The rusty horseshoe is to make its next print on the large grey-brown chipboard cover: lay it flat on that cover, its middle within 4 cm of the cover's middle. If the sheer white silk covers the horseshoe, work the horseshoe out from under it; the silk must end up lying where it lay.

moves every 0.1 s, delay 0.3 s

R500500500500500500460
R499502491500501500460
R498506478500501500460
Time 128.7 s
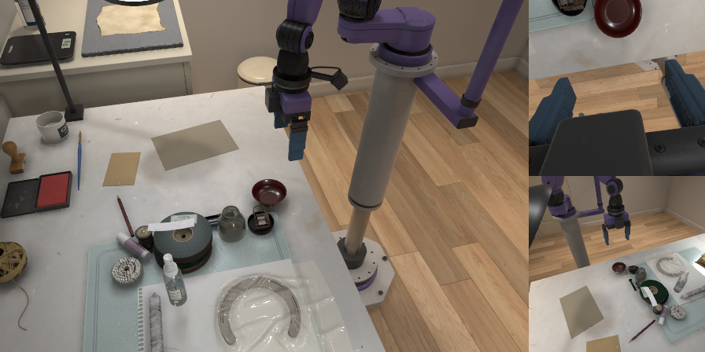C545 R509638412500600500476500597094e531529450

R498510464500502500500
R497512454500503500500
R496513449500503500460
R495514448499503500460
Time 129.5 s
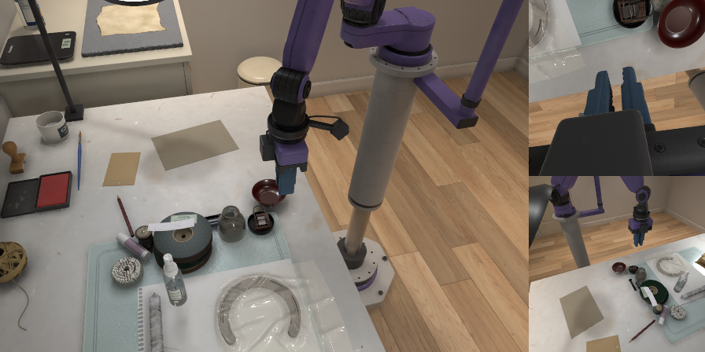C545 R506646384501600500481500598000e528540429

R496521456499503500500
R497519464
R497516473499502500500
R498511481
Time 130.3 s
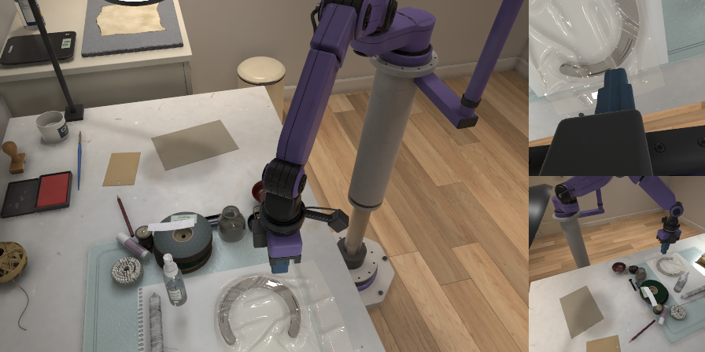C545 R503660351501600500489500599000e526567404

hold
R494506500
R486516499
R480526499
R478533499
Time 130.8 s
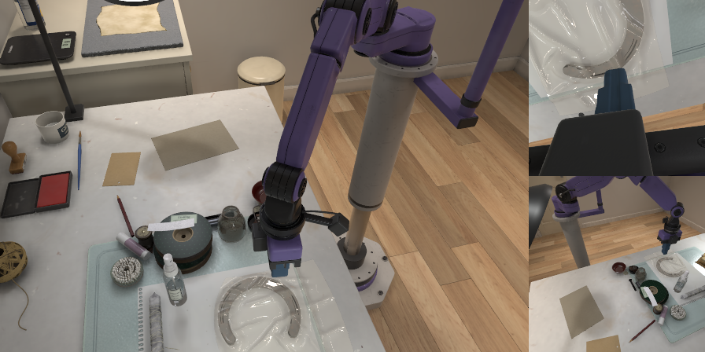C545 R502662350500600500488500599000e526569403

R483532499
R492527500
R497519500
R499512500
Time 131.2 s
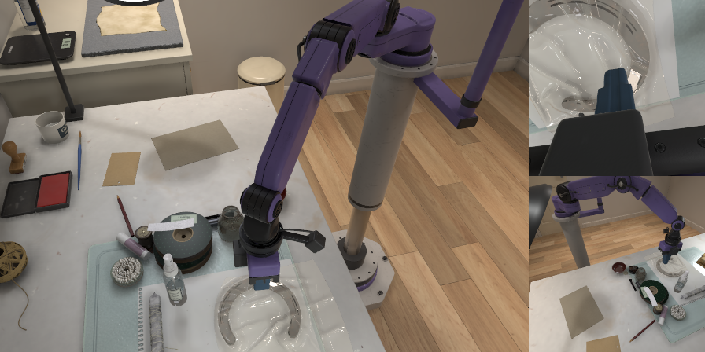C545 R495673350501600500488500599000e522579401

R500506499
R500502499
hold
hold
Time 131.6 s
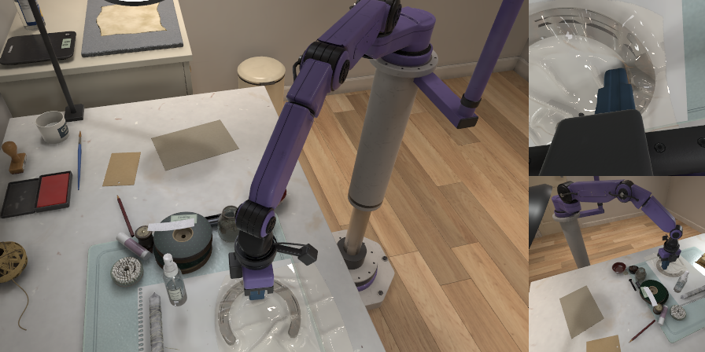C545 R493680350500600500488500599000e521588400

R500500505
R499499511
R498499517
R497500521
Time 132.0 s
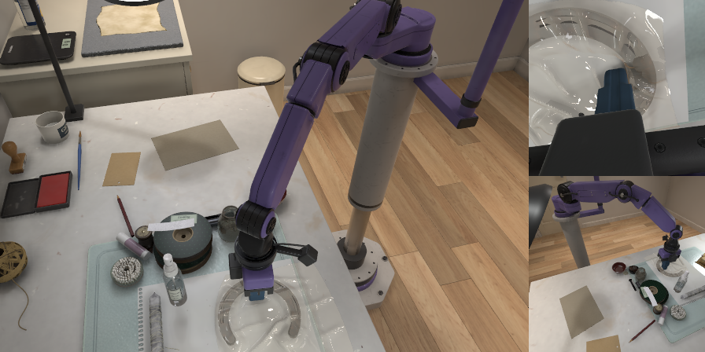C545 R493680350500600500488500599000e521587400

R497500523
R497500523
R498501517e495493510
R499501510
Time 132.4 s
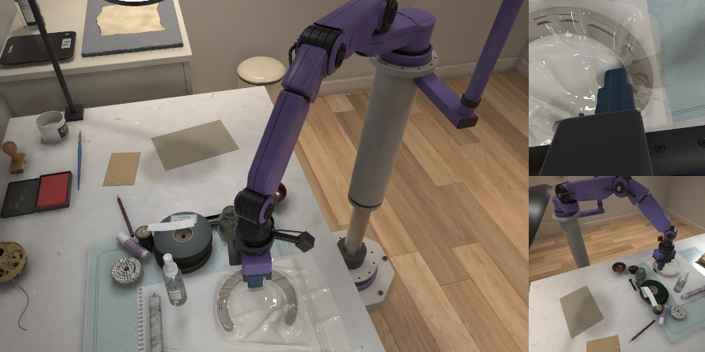C545 R492680358500600500488500599000e519582403

R500501501
R501501493
R503501483
R504501476
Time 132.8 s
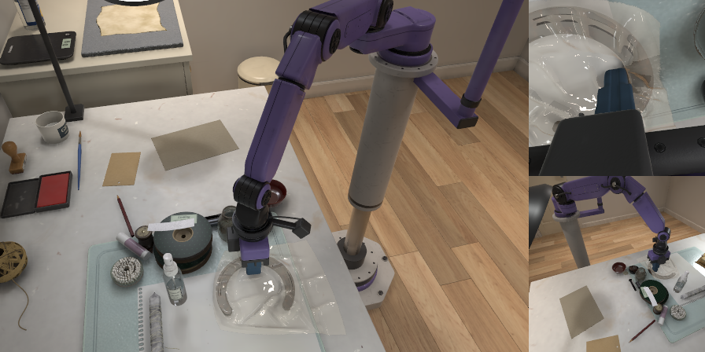C545 R492680364500600500488500599000e517578407

R504501473
R503501474
R503501480
R502500487
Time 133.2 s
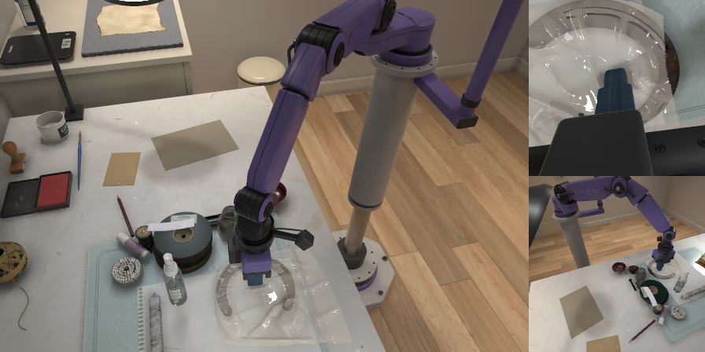C545 R493680356500600500489500599000e518582404

R501494493
R499488500500500500537
R497485514
R496486528
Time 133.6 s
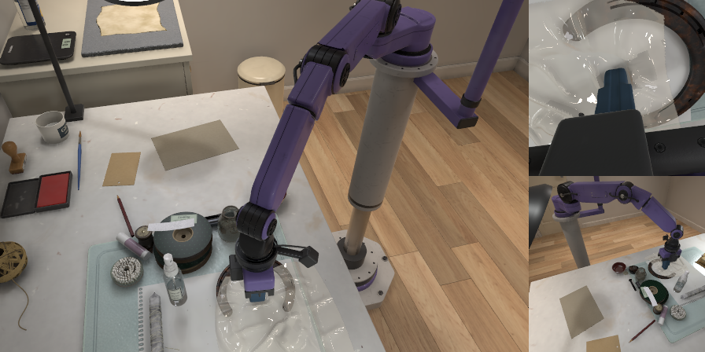C545 R494680348500600500488500599000e521589400

R495491538
R495497541
R496501533
R498503521
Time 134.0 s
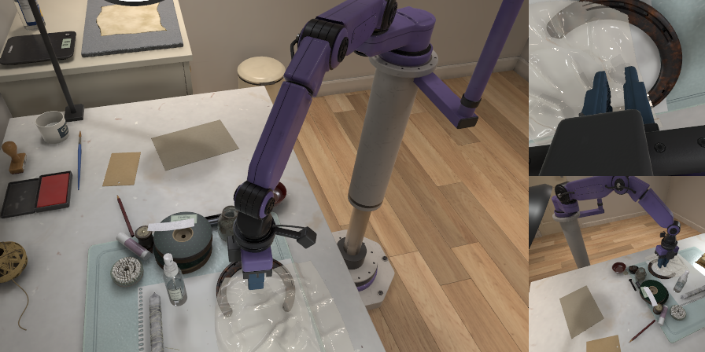C545 R492674356500600500488500599033e519580403

R499503510
hold
R500500500
hold
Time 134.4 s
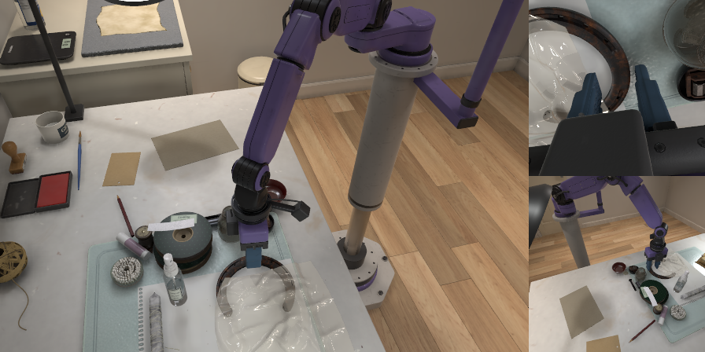C545 R491675369500600500488500599037e516571410

R500501500
R500506500
R501511499
R501512499
R500510500
R500505500
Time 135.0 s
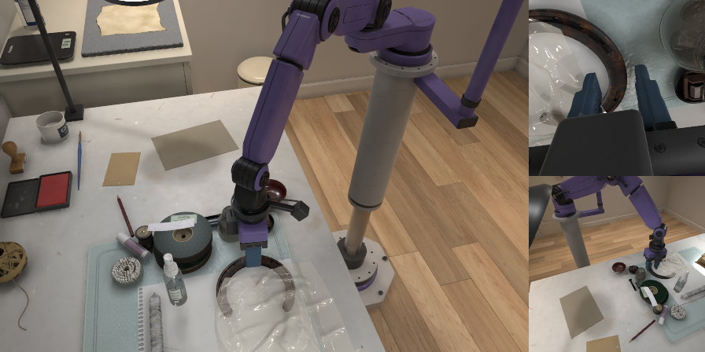C545 R491676369500600500488500599037e516573410

R500503500
R500501500
R500500500500500500463
hold
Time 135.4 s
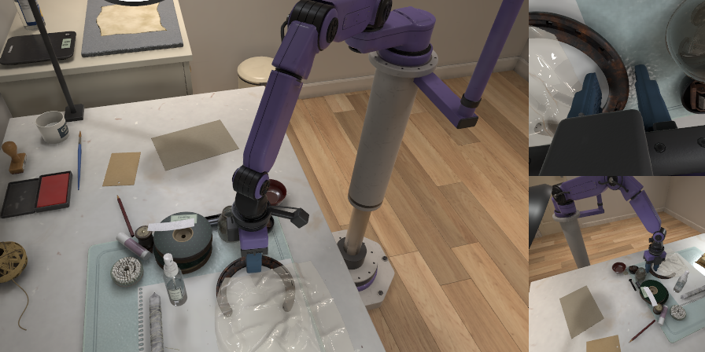C545 R491680369500600500488500599037e516575409

hold
hold
hold
hold
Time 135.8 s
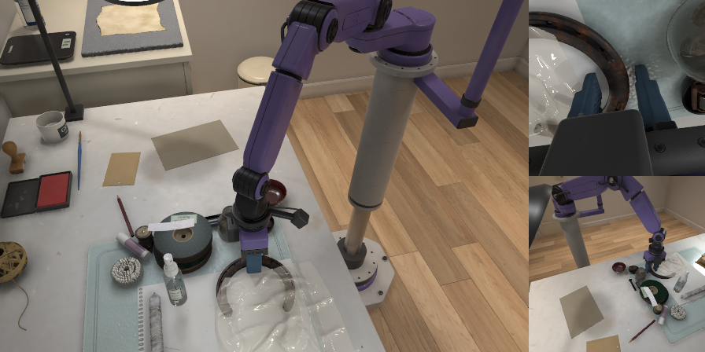C545 R491680369500600500488500599030e516575409

hold
hold
R500493500506499501500
R500486500512499502500
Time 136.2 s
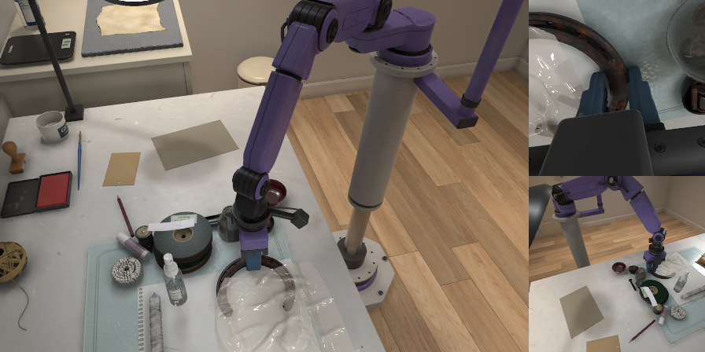C545 R491680369500600500488500599024e516575409

R500480499516500502500
R499476500517501502500
R499473504518500502500
R499471509518500502500
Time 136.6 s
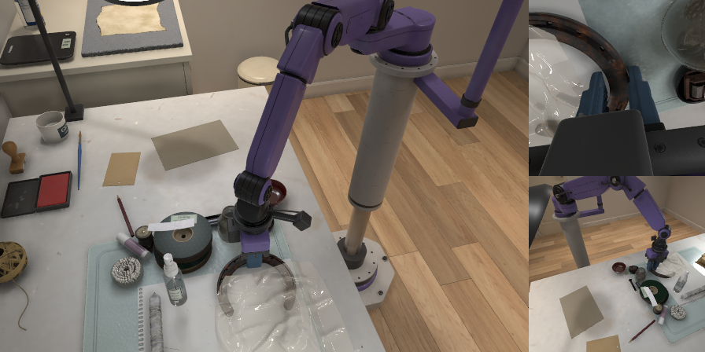C545 R491676369499599513488487598024e517575407

R498471518514500502500
R497473527510500501500e498482510
R496477536502500500500e493468525
R496481542495500499500
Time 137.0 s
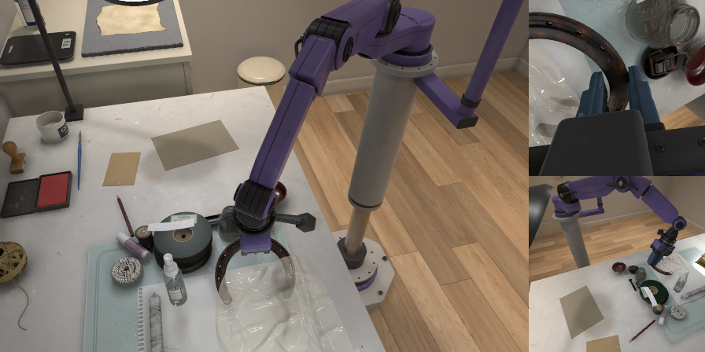C545 R491663373496591540489459591024e521577401

R495485547488500498500
R496488547484500498500
R496492545482500498500
R497497541482500497500
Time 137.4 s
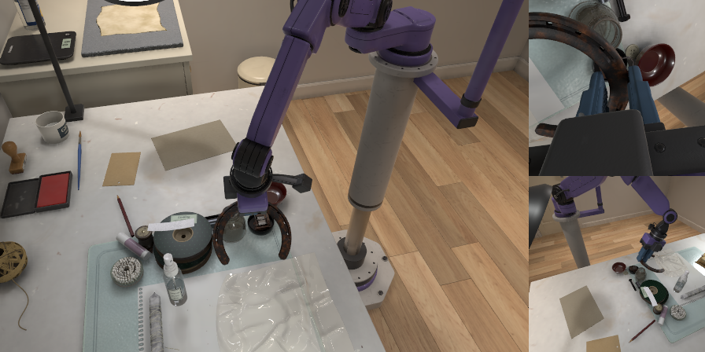C545 R489655389496592538489462592024e519565411

R497501533485501498500
R498503522488501499500
R498502512493500499500
R499500504
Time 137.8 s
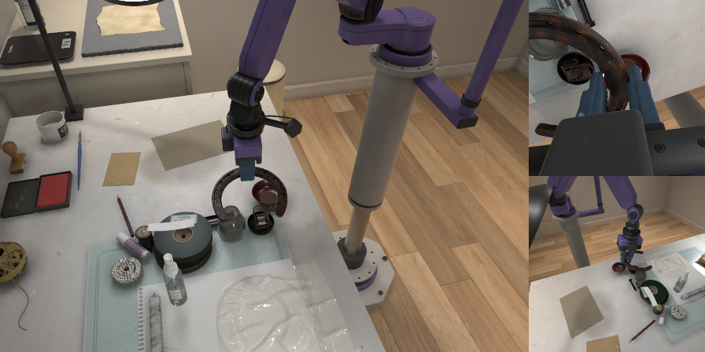C545 R487653409499600510488490599024e515545437

hold
hold
R495499512499498500500
R488500527499496500500
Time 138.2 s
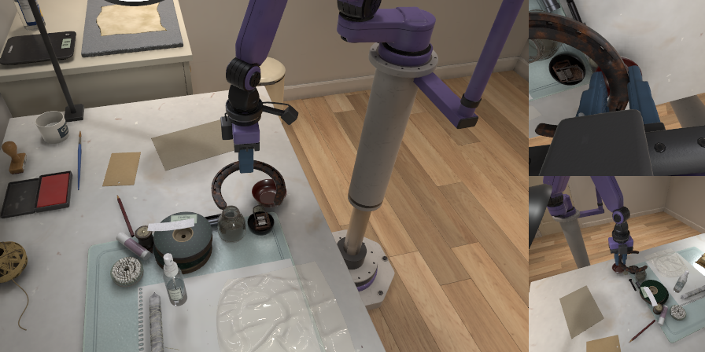C545 R487654412500600504488496599024e514543441

R482502539499495500500
R481506545499494500500
R479512547499494500500
R479517546499493499500
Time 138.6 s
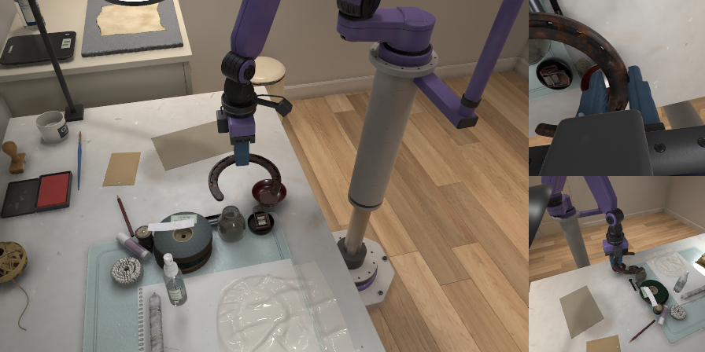C545 R483655422499600503483497598024e511543447

R479519545499493499500
R478519544499494500500
R475518543499494500500
R472516542499493500500
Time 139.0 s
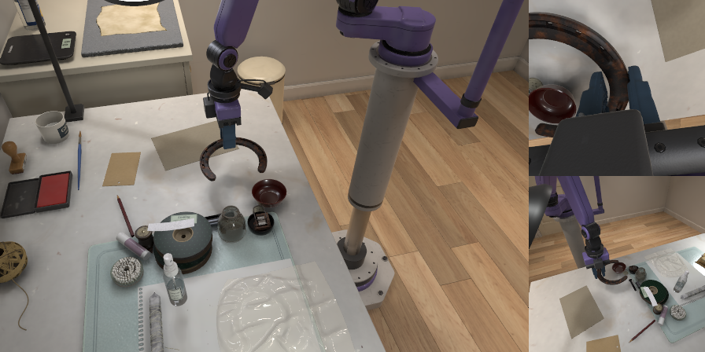C545 R475661440500600502474498597024e504545456

R471514542499493500500
R470513540499493500500
R473510534499494500500
R477508527499496500500
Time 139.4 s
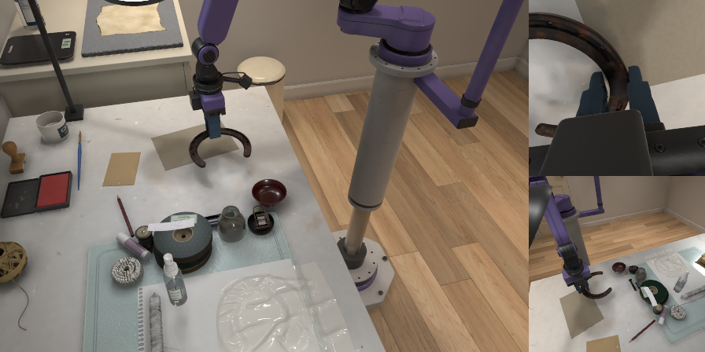C545 R463669459500600501464499593024e494552469

R483505520500497500500
R488503514500498501500
R494501506
hold
